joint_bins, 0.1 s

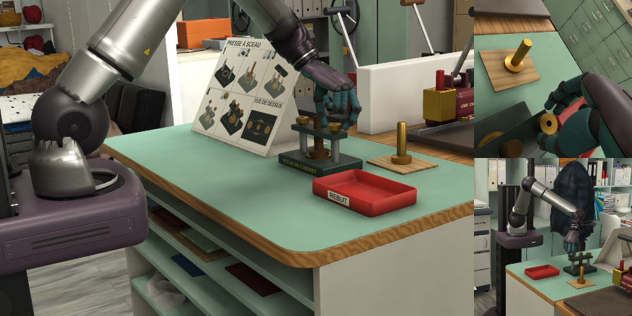R joints 4 42 39 85 -67 69 108, 614 117 113, 0 2 -100, 63 -78 -1, 32, tips 15 23 125, 24 70 126, 6 70 126, -10 40 66, -22 39 59. Torso joints 621. Camera -53 -908 382, 38 89 -27, 91 -41 -7

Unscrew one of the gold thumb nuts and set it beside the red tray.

122 139 124 106 141 151 151 83 128 128 128 128 128 128 128 128 128 128 128 128 128 128 128 127
